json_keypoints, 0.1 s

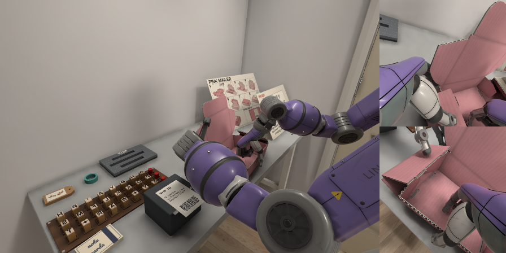R 435 -10 29, -32 -1 -95, 92 23 -32, 32, tips 15 17 125, 15 83 126, 6 43 71, -10 40 63. L 532 101 81, -26 -81 -52, -95 13 28, 70, tips 15 -4 124, 21 -89 125, 4 -90 125, -12 -90 122. Base. Camera 177 614 449, 62 -68 -39, -73 -68 1
{"right": {"points": [473.5, -9.1, 142.4, 411.0, -16.1, 36.9, 458.4, -4.1, 20.7], "thumb": [15.3, 16.7, 124.6], "index": [14.9, 83.0, 125.6], "middle": [6.0, 43.4, 71.0], "ring": [-9.9, 40.3, 63.0]}, "left": {"points": [563.6, 198.8, 143.4, 488.9, 107.2, 93.7, 574.7, 95.5, 68.3], "thumb": [14.9, -4.3, 124.1], "index": [20.5, -89.4, 124.9], "middle": [4.1, -89.7, 125.2], "ring": [-12.3, -90.2, 121.6]}, "base": [0.0, 0.0, 0.000]}

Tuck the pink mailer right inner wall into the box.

{"right": {"points": [472.9, -9.1, 133.8, 407.4, -17.5, 30.3, 454.8, -5.4, 12.4], "thumb": [15.3, 18.0, 124.6], "index": [15.2, 85.9, 125.9], "middle": [6.0, 43.4, 70.8], "ring": [-9.9, 40.3, 62.8]}, "left": {"points": [550.9, 198.0, 142.5, 485.8, 101.5, 89.3, 571.8, 96.1, 67.9], "thumb": [14.7, -5.0, 124.1], "index": [20.6, -86.6, 125.1], "middle": [4.1, -89.5, 125.2], "ring": [-12.4, -90.0, 121.7]}}
